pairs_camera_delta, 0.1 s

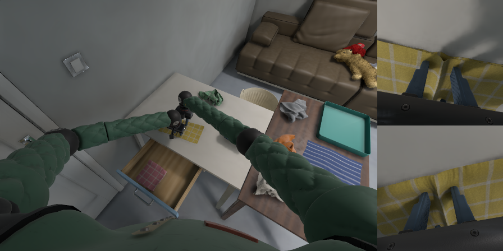R -36 -16 1143, -7 72 69, 91 33 -24, 34. L -70 48 1096, 8 44 90, -91 -33 24, 35. Base. Head 6 53. Camera 1688, 0 -59 -81

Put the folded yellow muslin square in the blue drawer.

R: position x=+1 y=+2 z=+1 rotation rx=-0.1 ry=-0.4 rz=+0.3 grip=+3 | L: position x=+0 y=+2 z=+2 rotation rx=+0.1 ry=+0.0 rz=-0.1 grip=-1 | base forward=+0 left=+0 turn_left=+0.0
